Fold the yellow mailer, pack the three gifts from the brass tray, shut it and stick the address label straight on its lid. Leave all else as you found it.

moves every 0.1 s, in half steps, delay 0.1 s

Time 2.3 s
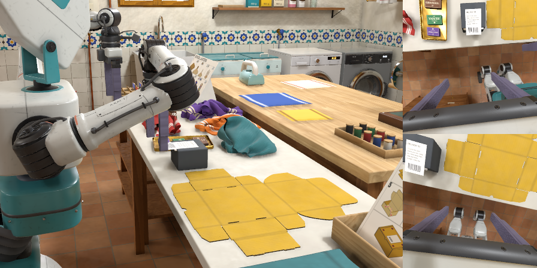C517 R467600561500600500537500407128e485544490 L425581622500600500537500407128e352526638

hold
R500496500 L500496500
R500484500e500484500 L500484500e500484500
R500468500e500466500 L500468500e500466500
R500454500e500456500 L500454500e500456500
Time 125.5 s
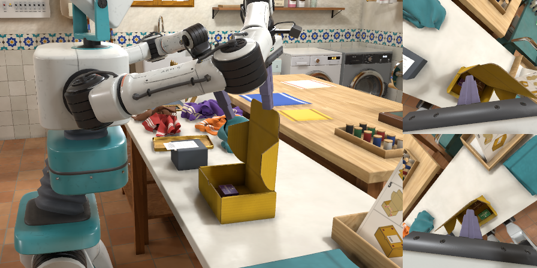C517 R543566538516596521452526416000e517527455 L523586580544590497573462443000e458540646

R510482561501426477500 L524520473528568472500
R504490563502432478500 L534534482520550478500
R501502565501444481500 L543546491513530486500
R499516553501468488500 L542544498506514494500
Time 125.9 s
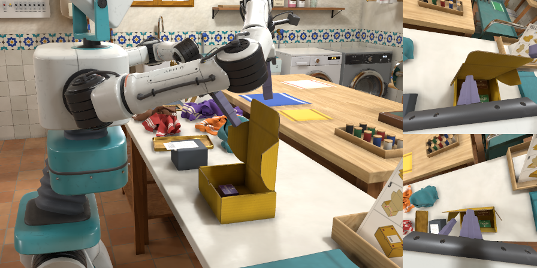C517 R545562551518593532508531405000e518528461 L528590574559580490530467410000e456544648

R495524537500488496500 L535530502e508508494
R494518519 L522514502
hold
hold
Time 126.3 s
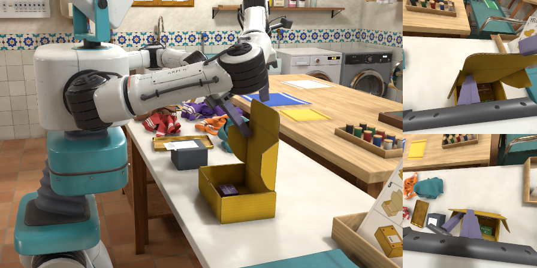C517 R544566560518592535524530408000e519531467 L536597574560579489523469408000e458547647

hold
R501510502 L501500502
R501520502 L504500503
R500522500
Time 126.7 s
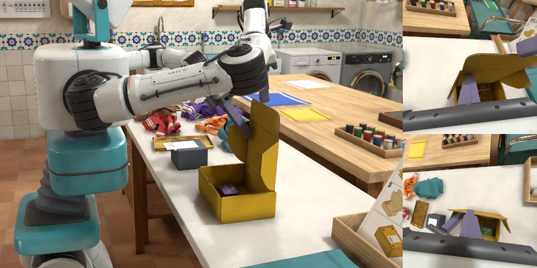C517 R544567560518592535524530408000e520531467 L536597574560579489523469408000e458547647

R495516498
R484518495 L502500499
R476520493499498503500
R468522492
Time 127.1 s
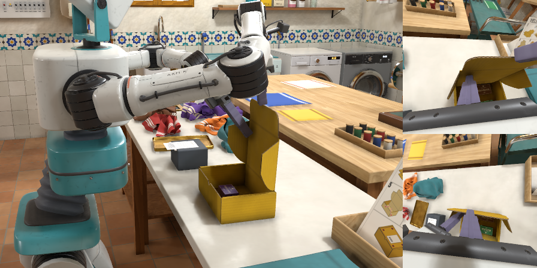C517 R542569559519591536524531408000e520532465 L536597574560579489523469408000e458547647

R460526489 L496498502
R453534489 L469484505
R450542486 L439468512
R450552486497500504500e500512479 L425460533
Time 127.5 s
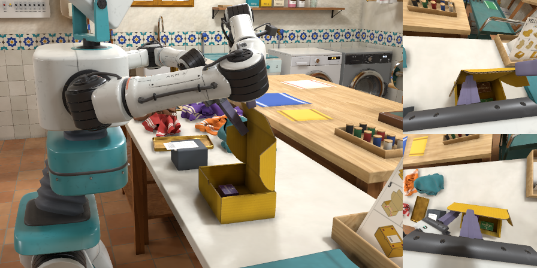C517 R533571557519591536525531408000e519533462 L531595575560579489523469408000e456547648

R456558490 L433460554499500503500
R467560493 L465472553494500514500
R477564494 L494490544490502528500
R493566499 L509496538487502534500
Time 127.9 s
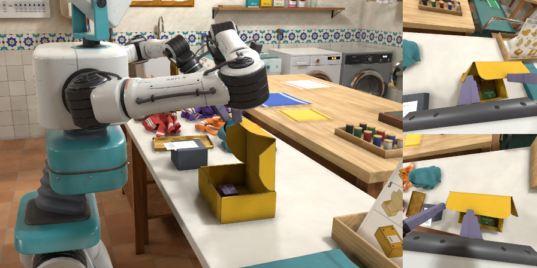C517 R524582555518592536525531408000e520536458 L520587585555582486525468409000e443543656

R505566502 L509496534484502534500
R515556503 L509494534484502534500
R523548506 L507494535484502534500
R532540510 L511494533484500534500
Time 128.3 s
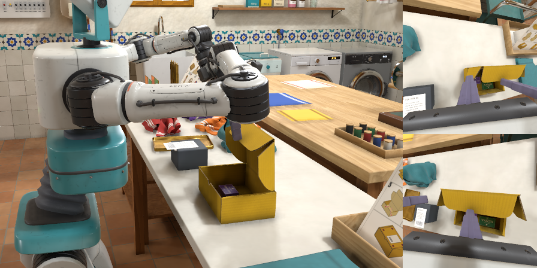C517 R526595555517592536525531408000e520543457 L522586592533591475532464412000e443542656

R537532510 L513496534486498533540
R524520507 L522500529486490530540
R505506502 L533506523489482526540
R482480496 L542514514492474520540
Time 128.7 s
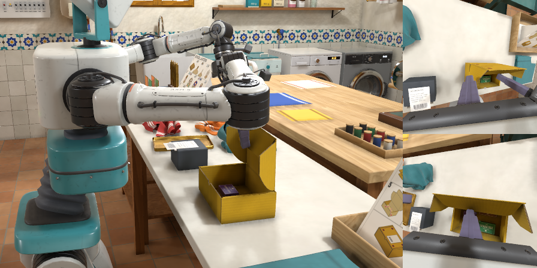C517 R531600557517592536524531408000e521546458 L525586599512593465545463419000e450542653

R466456491 L543516509496470514540
R471442493 L527510504499480507540
R486440496 L510504502501492502536
R494440497
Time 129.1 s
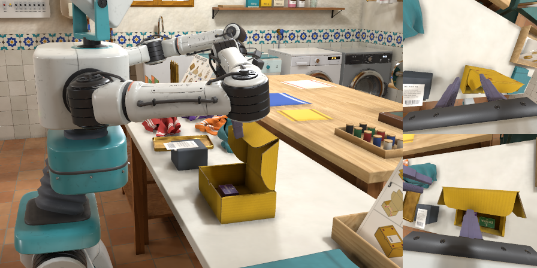C517 R526590555518592535524531408000e520542457 L532588600509593463561466428070e457543648

R497436499
R508418502
R521408500501500502540
R535444472500506509540
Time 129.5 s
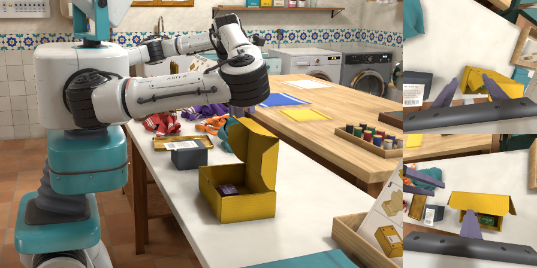C517 R527574555517592536524531408000e520535459 L532588601509593464561466428076e457543648

R549492440500510518540
R556514422502512524540e490520444
R558516422502514524540
R556516422501514522536
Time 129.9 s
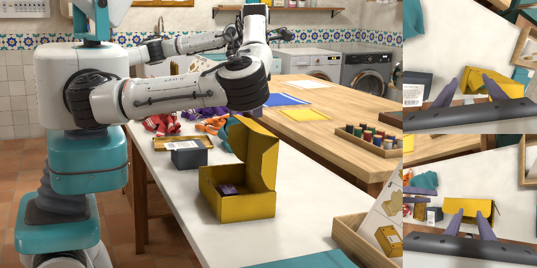C517 R537571543507593535513534407050e518535452 L533588601509593464561466428076e456543648

R556516422501514522500 L499502498
R555522425502516524500 L501512486498496501500
R549536431499518523500 L505524470497492504500
R534560448499520519500 L510524459497490504500
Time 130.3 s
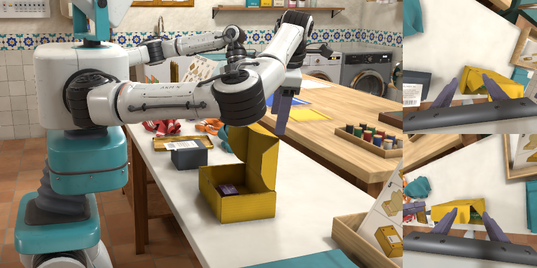C517 R549576526494593536496536407076e516540443 L533590599510592463562465430076e456543648

R518580470499524514500 L516518453497488504500
R506576506499524512500 L518508454497490504500
R500554538500522509500 L520502457496492502500e523494479
R498526556501516506500 L518500466496494500500
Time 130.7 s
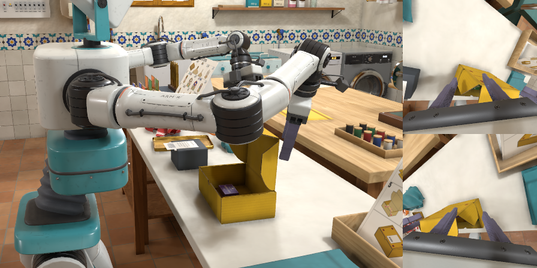C517 R553591523490592538476534409076e515547440 L536593589510592462569466436076e461545644

R499508553502512504500 L514498472496496500500
R500498534 L508498482
R499498512
hold
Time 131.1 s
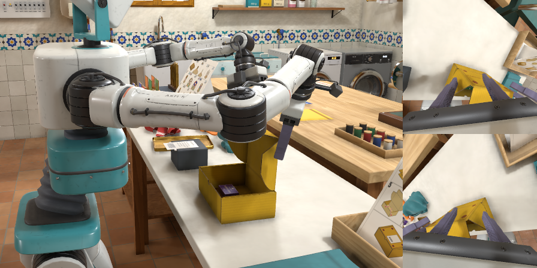C517 R553593532490592539469534411076e517548446 L539593584510591460570465438076e464544641

R500500500501500502500
hold
hold
R492500506 L496500493
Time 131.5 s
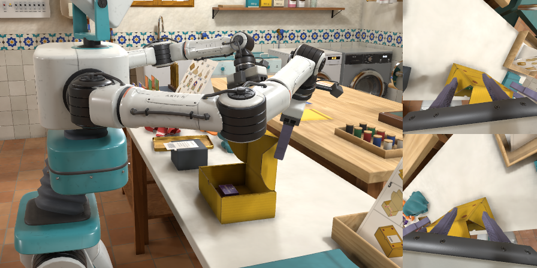C517 R553593532489591539468534411076e518548446 L539593584511591460570465438076e464544641

R485500515 L493500488
R485500515 L494500485
R487500514 L496500484
R490500515 L499500480
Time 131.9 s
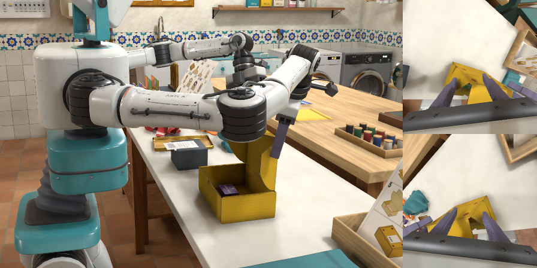C517 R550593535489591539468534411076e518548446 L538593581511591460570465438076e464544641

R493498517e501492506 L501500481500498500500
R496498518 L504500482
R495500516 L503500485
R486506508 L493504488
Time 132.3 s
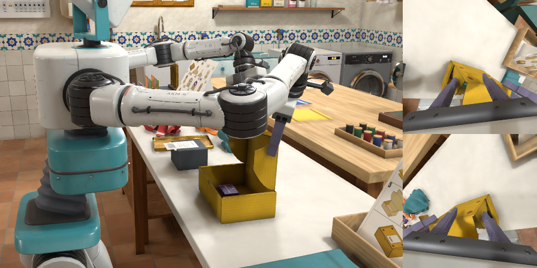C517 R549593538489592539469534411076e518547448 L538593578511591461571465438076e465544640

R474512498 L478510489
R464518492 L465518489
R459522490 L459524490
R456528490 L456528490
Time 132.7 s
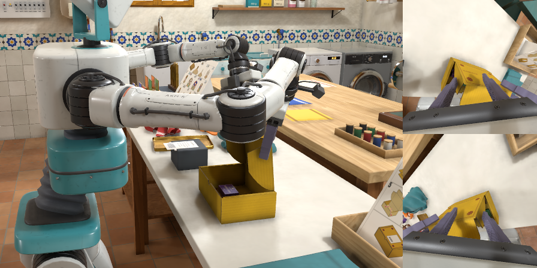C517 R544595538489592539469534411076e517548446 L534595575511591461571465438076e464545642

R458532489 L456534490
R460538489 L460538489
R463542490 L463542490
R468548492 L468548490
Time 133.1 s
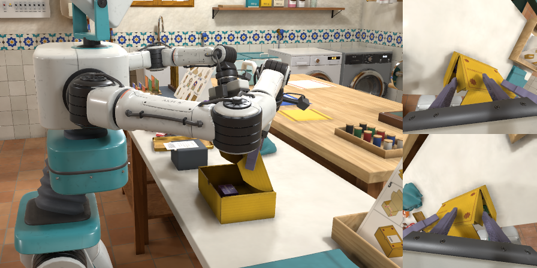C517 R534601535490591539468534412076e515552439 L525601573512591460571465439077e459548646

R474550494 L473550492
R479550495 L479550495e490512507
R485544492 L484544500e490510507
R496526484e491502482 L489526513
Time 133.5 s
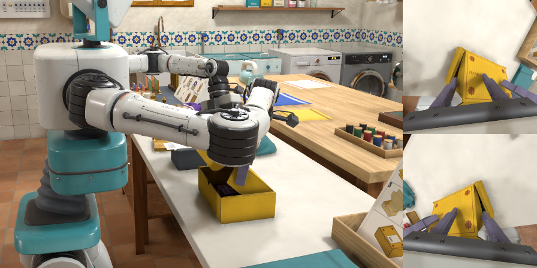C517 R528613533490591539468534412076e513556436 L518613571511591460571465439076e456552649

R506508477500500500500 L492508523
R506500481 L496500518
hold
hold
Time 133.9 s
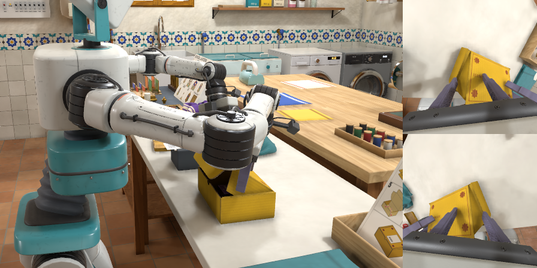C517 R528615530490591540468535412076e511556432 L517615574511591460571464439076e453553651

hold
R503466489 L501502502
R504434482497504499509
R499436489494516501500
R491460500488528504500
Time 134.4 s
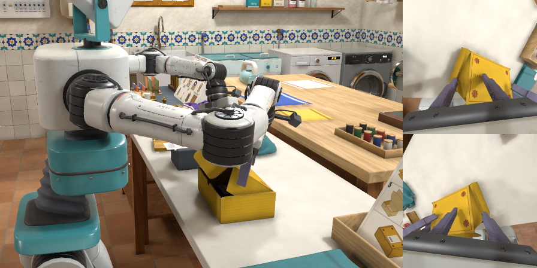C517 R529608528490592539467534412076e510554431 L517615574511591460571465439076e453553651

R489478506486532503500
R488488507488534502500
R486492508488534502500
R488494507488534502500
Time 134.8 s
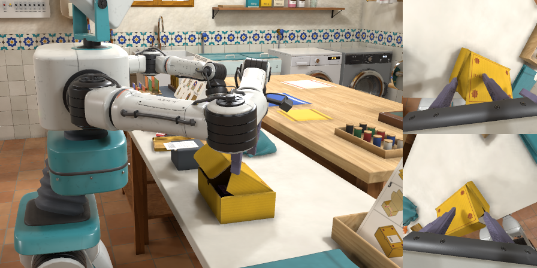C517 R527602528497595532447526419085e512549434 L517615574511591460571465439076e453553651

R486496508486532503500
R486494508486532503500
R486494508488534502500
R486494508488534502500
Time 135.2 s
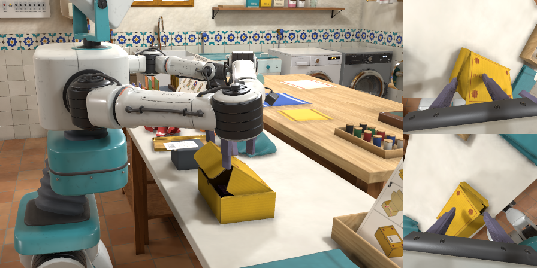C517 R524600530502597522428517433085e515545441 L517615574511591460571465439076e453553651

R484494508488532504500
R484496508488532504494
R485500506486534503500
R485504506486534503500e510482540
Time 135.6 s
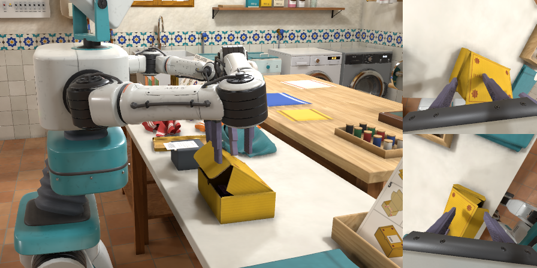C517 R520599531504599512413510452085e518542448 L517615574511591460571465439076e453553651

R486518508488530502500e508486536
R489534506492524502500e506500528
R496542505496514500500e505514513
R499542503498506501500e504522507
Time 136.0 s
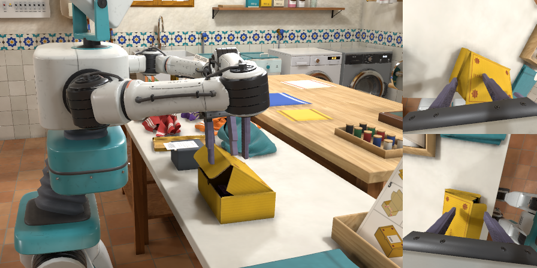C517 R517603533504600502404505472085e520540456 L517615574511591460571465439076e453553651

R500526500
hold
hold
hold
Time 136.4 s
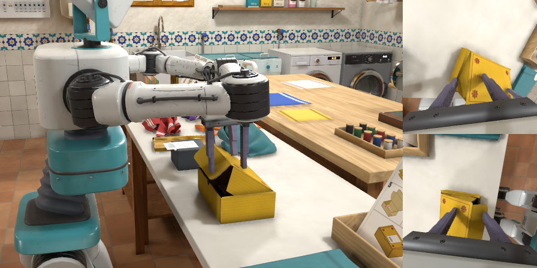C517 R517609533504600501403504475079e520543457 L517615574511591460571465439076e453553651

hold
hold
R505504502503500485486
R510508502507500471473
R508510502509500470500
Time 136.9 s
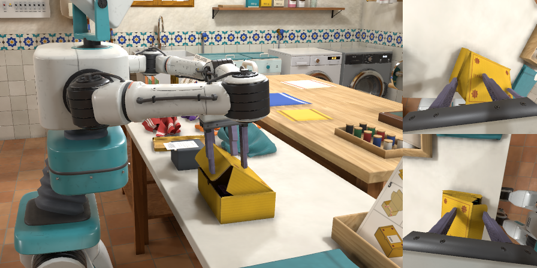C517 R518609533508600502404509475079e520542457 L517615574511591460571465439076e453553651

R508508502508500473500 L497494504
R508506502506500474500 L489466517499500503500
R507508501505500475500 L480438535497496504474
R505506502503500485500 L472444540494488510500
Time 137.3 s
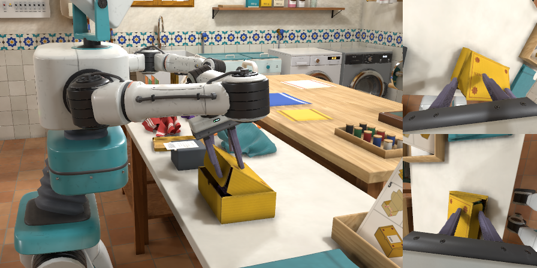C517 R520611533532594509409533476052e520542456 L515610577510591460572465439076e451552652

R501504502501500493500 L469464535491478516500
R497516499502500487500 L469480528488472520500
R492528498506500477500 L472488524487472523500
R489532497506500474500 L473494521487472523500
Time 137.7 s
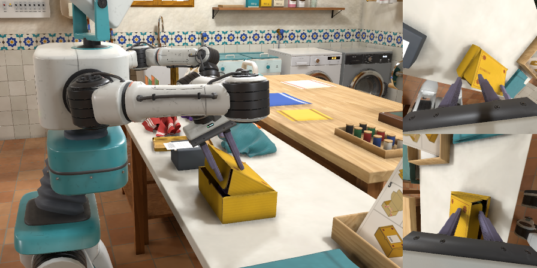C517 R519613533542590511413544477053e520543457 L508603584507589455584470455050e443549657

R489528497506500481497 L474494523487472523500
R489518497499500503508 L473494521486472521500
R487508498493500524500 L473494521486472521500
R490504498493500529500 L475494520487472523500
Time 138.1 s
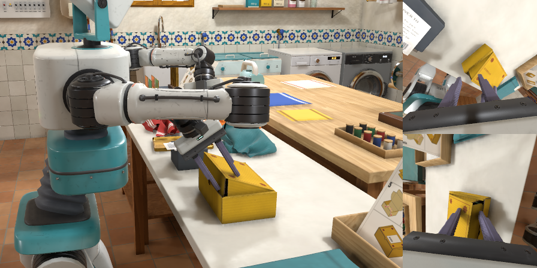C517 R518618533551585513418552478053e521547460 L503601589504585448595480474050e435550660

R493504499495500525500 L476494522489472522500
R495506498496500522500 L475494520488472520500
R495508498495500521510 L475494520486472521500
R495510498494500519504e500496496 L477496521486472521500
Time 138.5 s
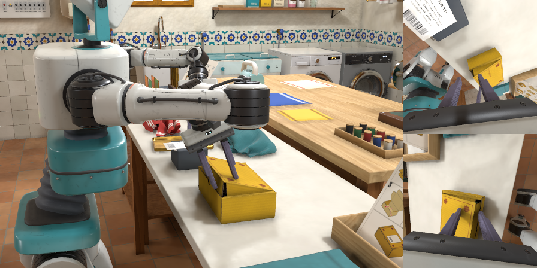C517 R516619532531595509409533476060e520546457 L497600594503580440600496500050e427551662

R495508498494500519500 L477496521487472523500
R495508498494500519500 L476498519487472523500
R495510498495500521496 L478498518486472521500
R495510498495500521500 L478498518486472521500
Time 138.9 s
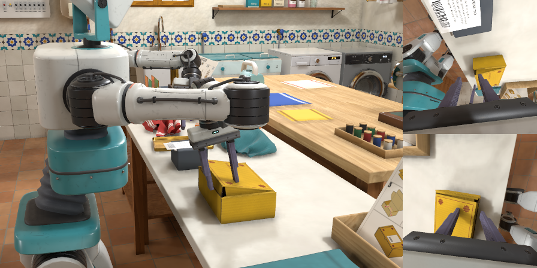C517 R515620532518598505405518475056e520546457 L492599598504574432597514521050e418551664

R497508499494500519500 L479498520486472521500
R497508499496500518500 L479498520486474521500
R497508499496500518500 L479498520486474521500
R497514499497500511500 L481500519486472521500
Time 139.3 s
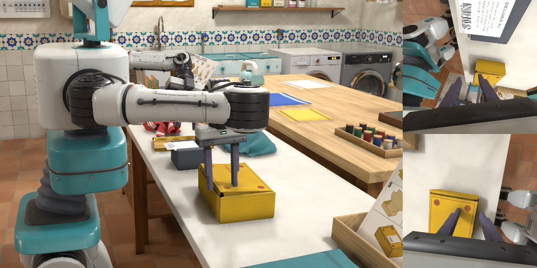C517 R514622532503600501403503474058e520548457 L487599602508567426587531538050e409551664

R499518498 L481500519484472522500
R499514498 L481500519484472522500
R499502498500500500527 L481502519486474521500
R505468497501500502500 L480502518486474521500
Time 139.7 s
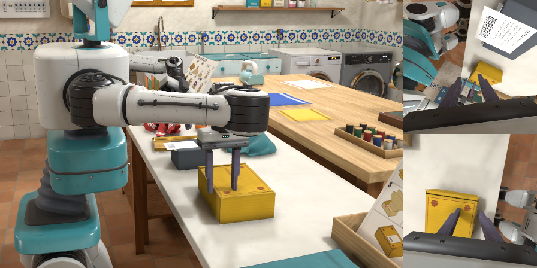C517 R514624532500600500403500474058e521550457 L483598607514560421571549550050e400551664

R518434495504500503500 L481502519484472522500
R537424489508500502500 L481502519484472522500
R552432483513500502500 L483502518485474519500
R558444481513500502500 L484502517485474519500
